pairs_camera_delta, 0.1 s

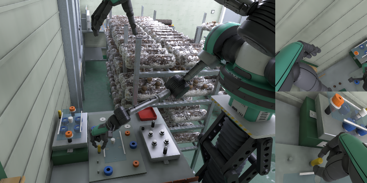R -184 262 883, -7 88 48, -97 -18 18, 9, tips 15 30 124, 15 64 126, 6 43 74, -10 41 66, -21 39 60. L -65 -183 559, -6 87 48, 97 -5 22, 96, tips 15 12 123, 21 -106 124, 4 -106 125, -13 -107 122, -28 -104 102. Base. Camera 720, 6 -87 -48

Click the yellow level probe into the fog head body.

R: position x=+0 y=+0 z=+0 grip=-8 thumb thumb_x=+0 thumb_y=+5 thumb_z=+0 index index_x=+0 index_y=-5 index_z=+0 middle middle_x=+0 middle_y=+0 middle_z=+0 ring ring_x=+0 ring_y=+0 ring_z=+0 little little_x=+0 little_y=+0 little_z=+0 | L: position x=+0 y=+0 z=+0 | base forward=+0 left=+0 turn_left=+0.0
